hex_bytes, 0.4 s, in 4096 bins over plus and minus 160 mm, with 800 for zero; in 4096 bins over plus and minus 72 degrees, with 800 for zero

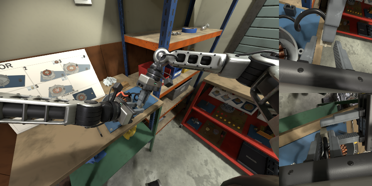R 8 305 292, -39 84 -38, -64 -54 -55, 15. L -7 323 279, 65 53 55, 65 0 -76, 36. Base. Head -14 40. Camera 419, 0 65 76, 100 0 0

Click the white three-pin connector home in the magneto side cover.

77B7897C585180E661FF989B80365C800800800ACA800800800800800
